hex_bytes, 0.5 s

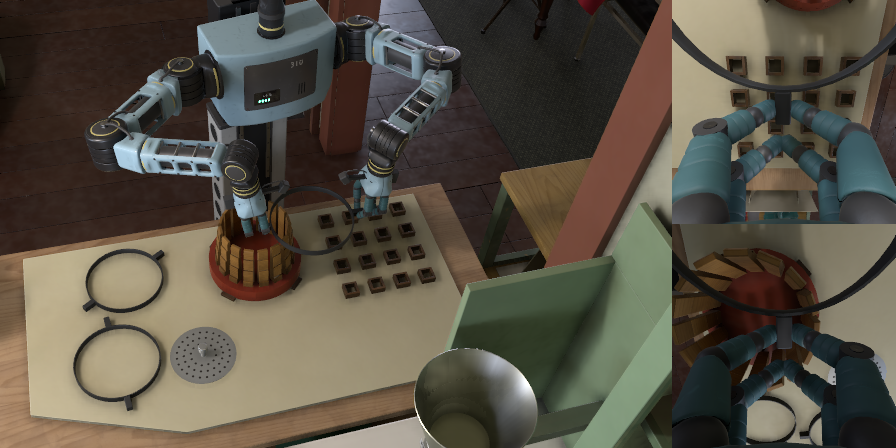R -82 1388 1169, 14 99 3, 27 -1 -96, 6, tips 18 -11 129, 19 11 130, -19 4 129, -19 -5 129. L 171 1390 1243, -12 99 -3, -27 0 96, 6, tips 19 10 129, 19 -12 130, -19 -6 130, -19 3 130. Base. Camera 2455, 5 76 65, 100 -7 0

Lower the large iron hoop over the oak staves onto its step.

37369778480BABF7EDFFF800800800800800800800800800800800800C5B98895C80CADF7EDFFF800800800800800800800800800800800800800800800
